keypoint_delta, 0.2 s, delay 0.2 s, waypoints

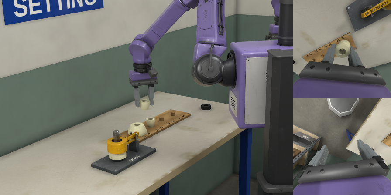R 497 414 1762, 0 100 0, -100 0 -3, 94. L -30 548 1677, 0 100 1, -97 1 -24, 42. Base. Camera 697, -1 30 95, 100 4 0

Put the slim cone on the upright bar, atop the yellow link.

R500500500 L466492426512500491486501506 B500500501
